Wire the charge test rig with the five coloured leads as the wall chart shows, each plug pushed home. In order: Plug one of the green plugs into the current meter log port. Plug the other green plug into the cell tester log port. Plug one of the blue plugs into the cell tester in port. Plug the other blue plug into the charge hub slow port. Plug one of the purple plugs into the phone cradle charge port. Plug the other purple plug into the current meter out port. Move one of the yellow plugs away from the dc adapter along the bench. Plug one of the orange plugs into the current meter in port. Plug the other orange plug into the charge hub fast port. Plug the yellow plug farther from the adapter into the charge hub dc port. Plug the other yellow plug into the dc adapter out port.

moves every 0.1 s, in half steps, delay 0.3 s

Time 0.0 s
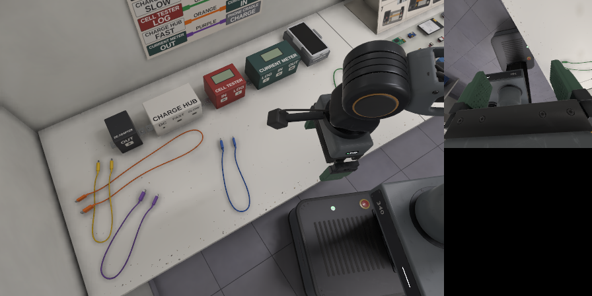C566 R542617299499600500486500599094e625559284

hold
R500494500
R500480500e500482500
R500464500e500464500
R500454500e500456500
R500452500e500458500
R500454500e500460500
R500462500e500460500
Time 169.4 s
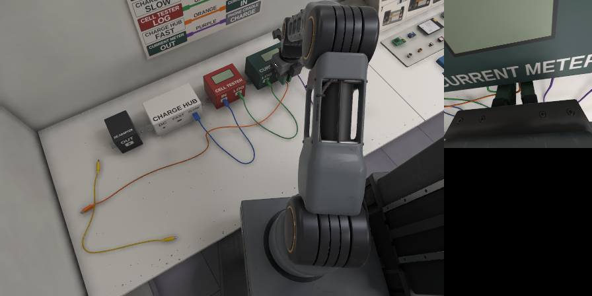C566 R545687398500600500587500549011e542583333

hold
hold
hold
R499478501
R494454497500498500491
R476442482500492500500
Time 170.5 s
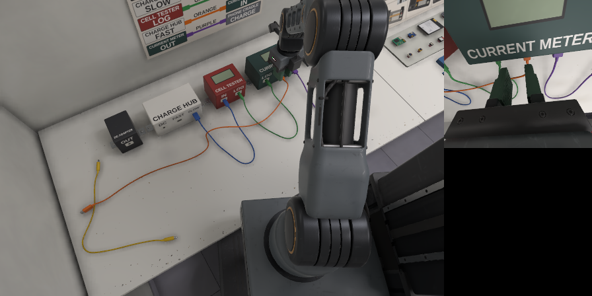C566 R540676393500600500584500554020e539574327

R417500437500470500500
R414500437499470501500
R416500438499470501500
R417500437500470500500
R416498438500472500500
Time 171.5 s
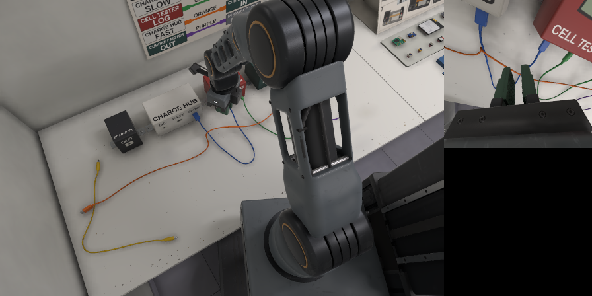C566 R493675359500600500543500590014e517561309

R414500437500472500500
R416500438499472501500
R414500440499470501500
R413500438500470500500
R414500437500472500500
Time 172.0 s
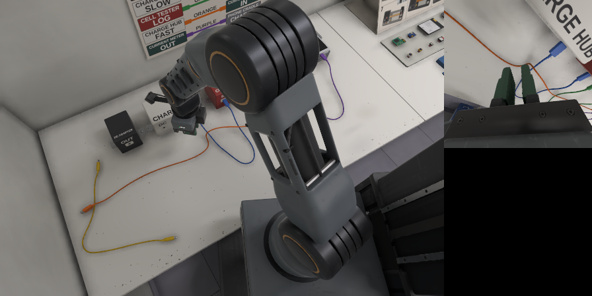C566 R470675341500600500515499599014e506560300

R416500438499472501500
R414500440499470501500
R414502440499470501500
R416502438500472500500
R416500438500472500500
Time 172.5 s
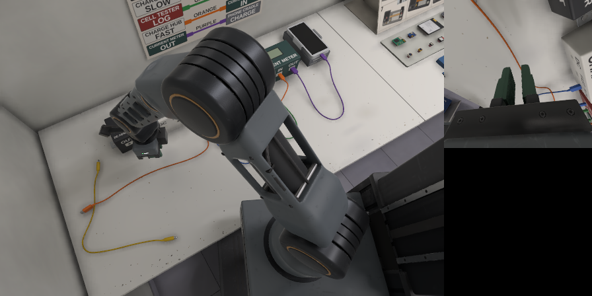C566 R446675323500600500488500599014e494563292

R413500438499470501500
R413500438499470501500
R416500438500472500500
R423500442500474500500
R438502455499478501500
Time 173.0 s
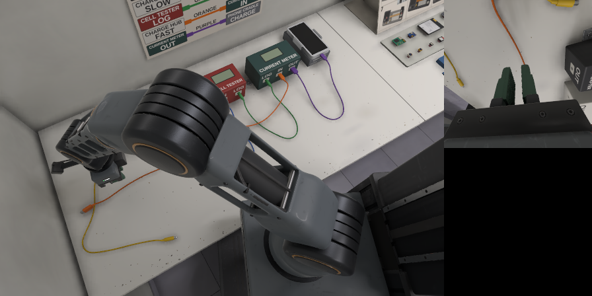C566 R422675306500600500460500592014e483570284

R459502471499486501500
R481500486
hold
hold
R500500503500498500500
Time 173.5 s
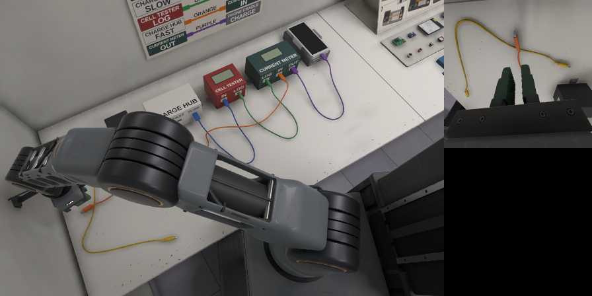C566 R404675292501600500441500581014e473580278

hold
R500500500500500500500
R500502500
R499520499
R497540497
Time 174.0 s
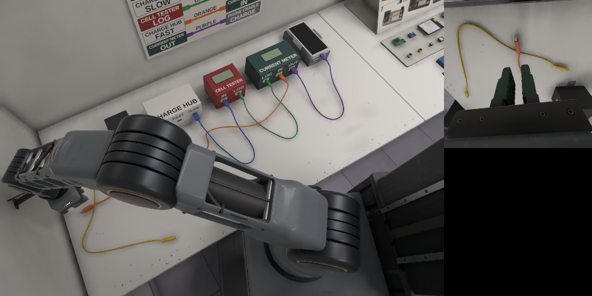C566 R403675291500600500440500580014e473580277

R494558495500498500500
R493566493
R494556497
R497538500
R500528500
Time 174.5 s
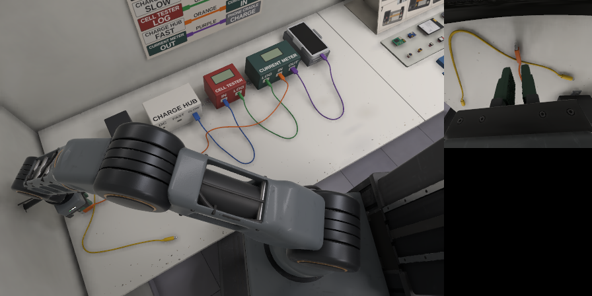C566 R402687290501600500439500579014e469588277

R500524500
R500514500
hold
hold
R500500500500498500486
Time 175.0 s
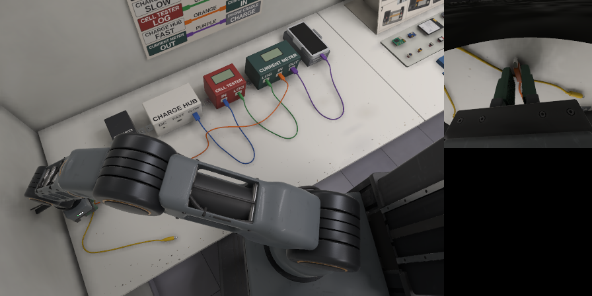C566 R401694290500600500439500579014e467593278

hold
hold
hold
hold
hold
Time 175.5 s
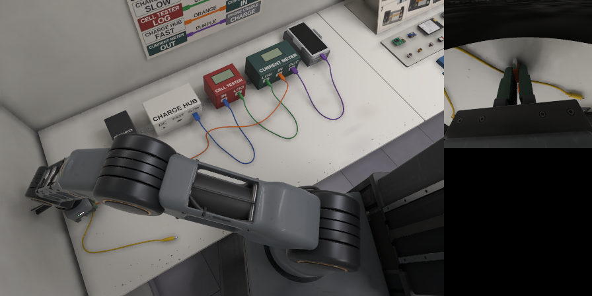C566 R401694290500600500439500579008e467593278

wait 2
R503478500501504501500
R507460501504508504500
R519464506513518509500
R533482511523530513500
R540494512528536514500
R543500512529538513500
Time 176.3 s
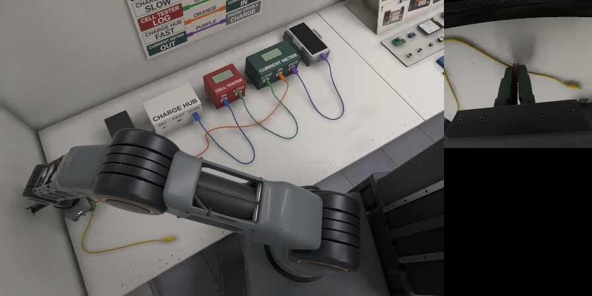C566 R403689291498600503443496582007e468589277

R543504512530538511500
R545504513532538510500
R545502513533540505500
R545504513534540504500
R542508513531536504500
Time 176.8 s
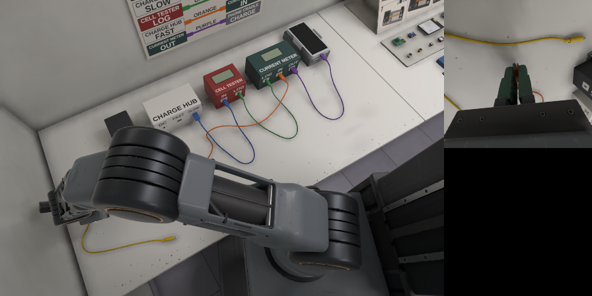C566 R414688294492594532475467591007e473578272

R536514511526530501500
R520522507514518499500
R506526503
R501516501
hold
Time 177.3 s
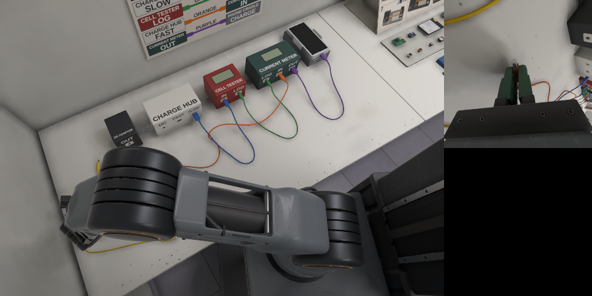C566 R425691297504582557505443582007e472580267

hold
hold
R500500500500500500510
R500500500500500500509
hold
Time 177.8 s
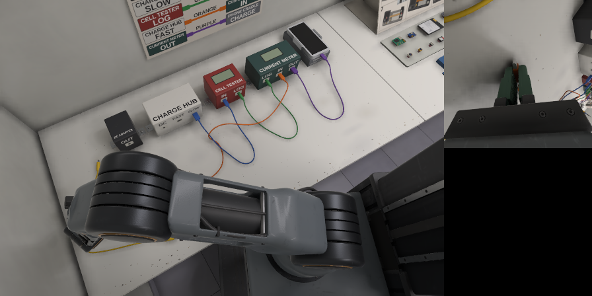C566 R425694298504582558506442581007e470583267

hold
hold
R500500494
R499500489
R499500486
R498498487
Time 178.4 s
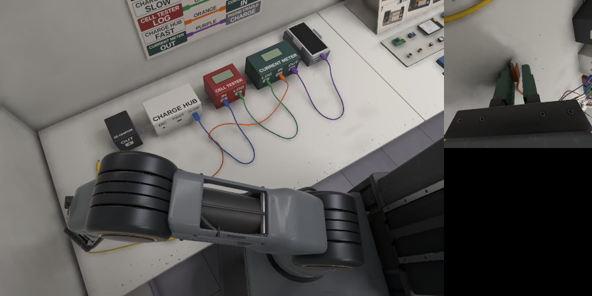C566 R425694298504582558506442581016e470583267

R500490492
R500478497500500500505
R501468501486502501500
R503460503466502502500
R504452504453500504500
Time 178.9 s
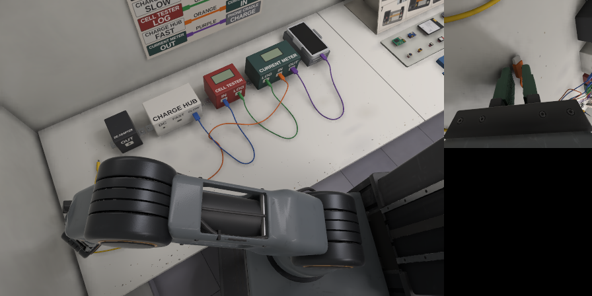C566 R425693295504582558506442581016e470583265

R504450504451500504500
R503454503456500504500
R503458503459500504500
R501470501465500503500
R501484501470500503500
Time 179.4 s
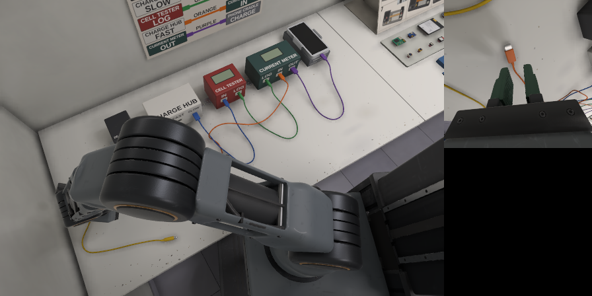C566 R426681295502595530507470595021e480570273

R500496500482500500500
hold
hold
hold
R501518501
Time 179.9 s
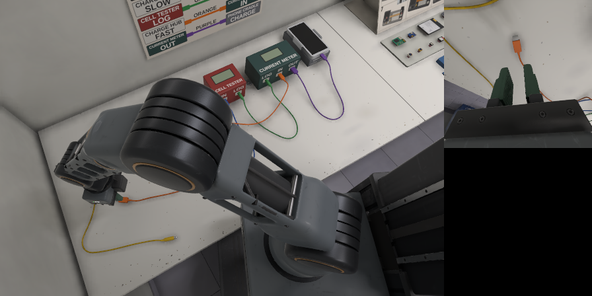C566 R426675296500600500507500600021e485566279

R501538501
R500558500
R500570500
R500568500
R501554501
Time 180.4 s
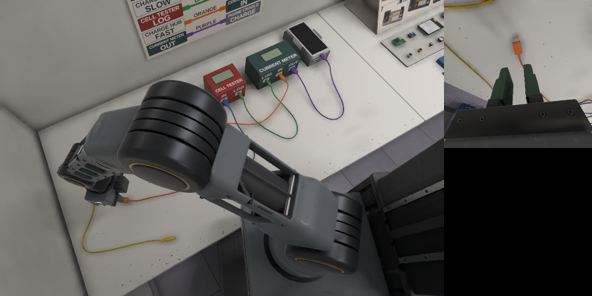C566 R427679296500600500507500600021e483568280

R501538501
R500524500
R499512499
hold
hold
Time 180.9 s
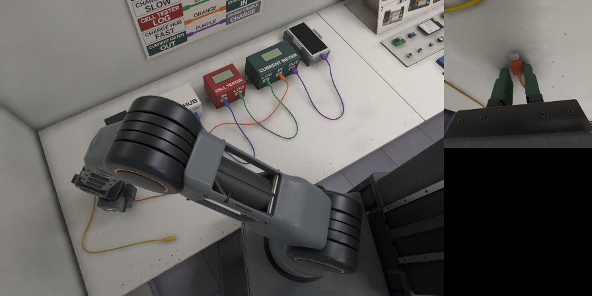C566 R427695296500600500507500600021e476578282

R501498501500500500497
R501500501500500500496
R500500500
R500500500500500500497
hold
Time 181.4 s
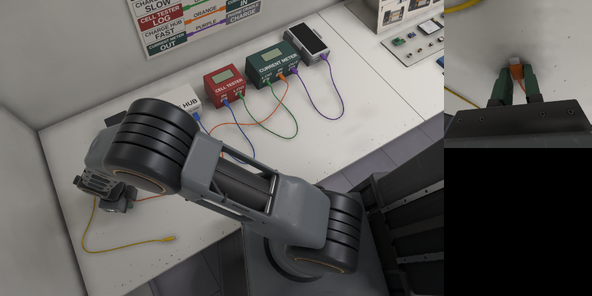C566 R427696296500600500507500600021e475579282

hold
hold
R500502497
R500506494
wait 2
R500506497499498499494
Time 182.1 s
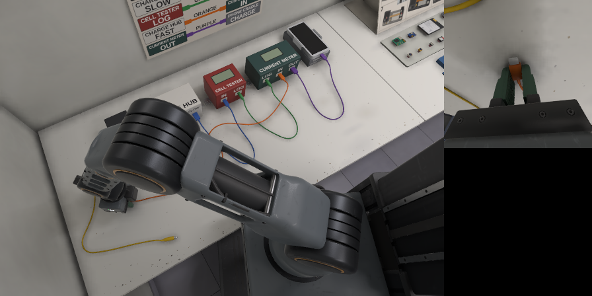C566 R427697296500600500507500600016e475579282

hold
R501506499500500500500
hold
hold
hold
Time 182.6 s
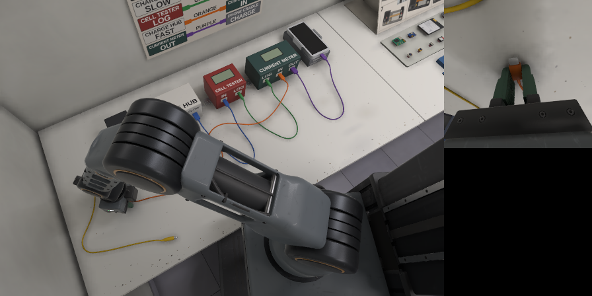C566 R427697296500600500507500600016e475579282

R501494499
R503476500499502499500
R506448508500510500500
R517424520500520500500
R532420534500528500500
R542432546501534499500
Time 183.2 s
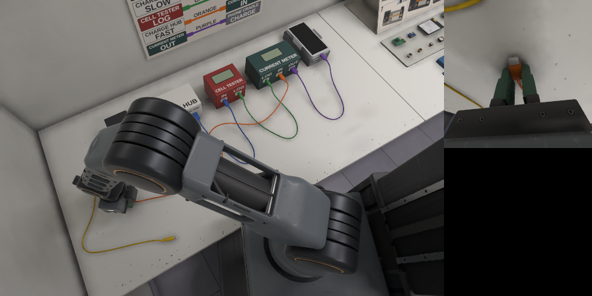C566 R427694295500600500508500600015e476577282

R551456557500536497500
R562480566499534499500
R569494573500534500500
R568500574501536499500
R568500574501536499500
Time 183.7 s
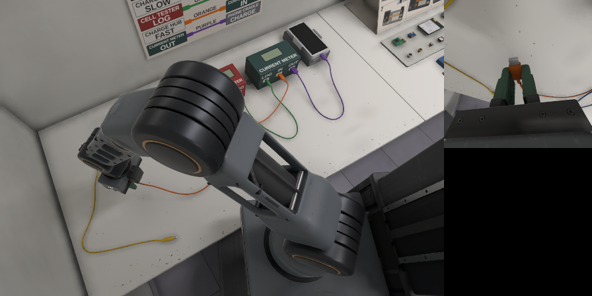C566 R436676306500600500534500594015e489564284

R568500574501534499500
R568500574500534500500
R571502574500534500500
R569500573501534499500
R566500573501534499500
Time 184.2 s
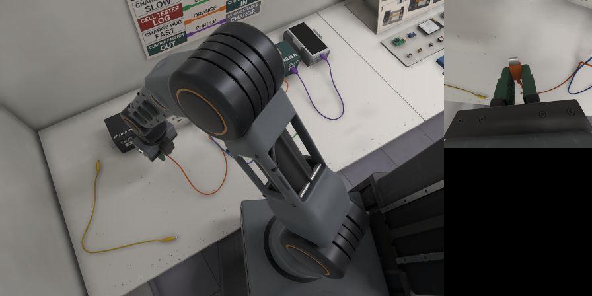C566 R455675326500600499564500577015e499561294

R555500562501530499500
R541500544501522499500
R524500524501512499500
R509500511
hold
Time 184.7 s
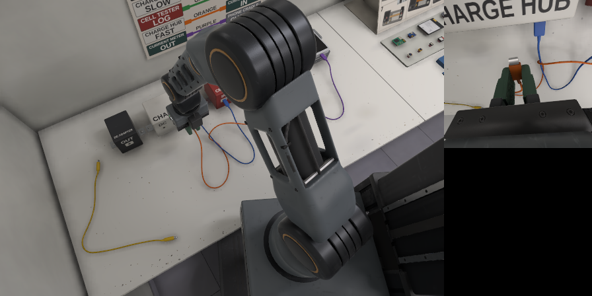C566 R474676346500600499585500553015e507561304

hold
hold
R489512498501500501490
R476524497
R463532496
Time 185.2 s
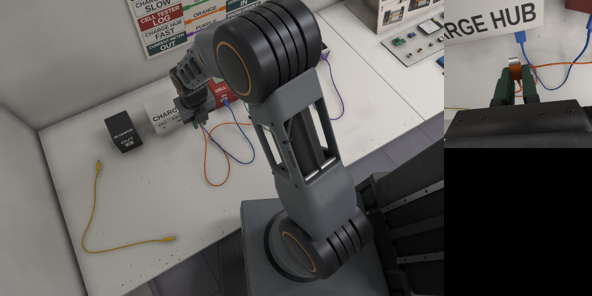C566 R477676350501600500587500549015e509562305

R457538497
R466538499
R476532500
R485520502
R489510506
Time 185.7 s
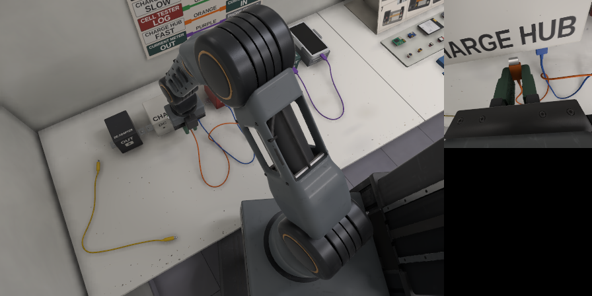C566 R468684349500600500587500548015e503567308

R492504512
R494500513
R493500510
R494500513500500500500
R494500513
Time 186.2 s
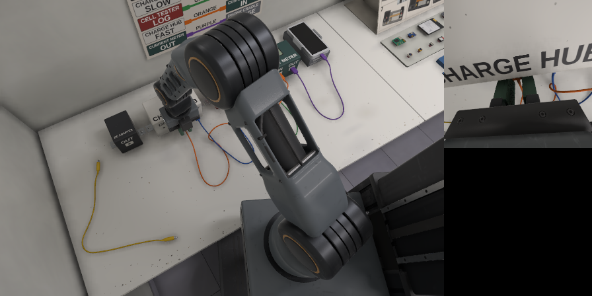C566 R465687350500600500587500549015e499572310

hold
hold
R494500513
R491502516
R490502518
hold
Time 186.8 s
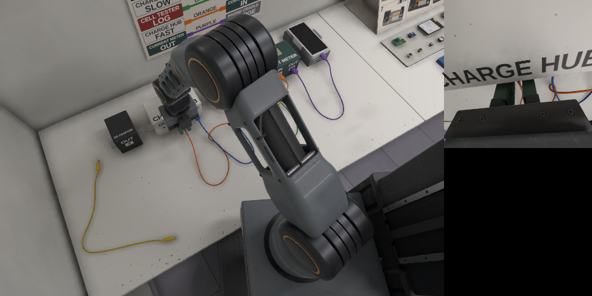C566 R464687351501600499587500549015e499573311

hold
R492500515
R491500516
hold
hold
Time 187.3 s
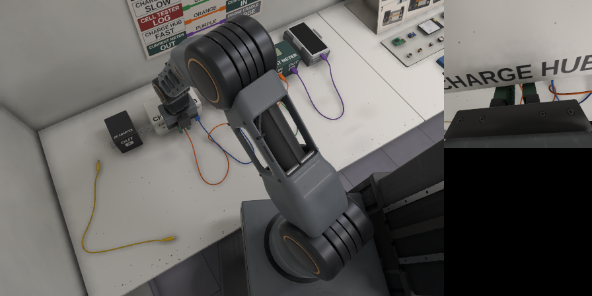C566 R464687352501600499587500549015e498573311

R496500507
R501500499
R503500497
R503500497500500500512
hold
hold
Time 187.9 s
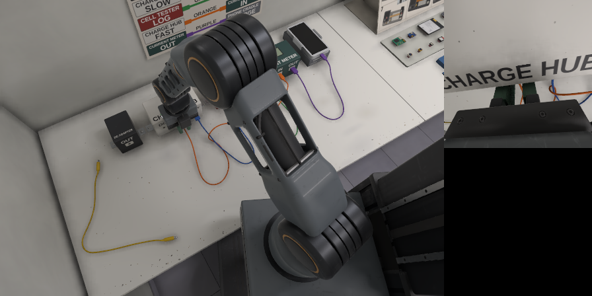C566 R464688352500600500587500549015e499573311

hold
hold
hold
hold
hold
R500478500
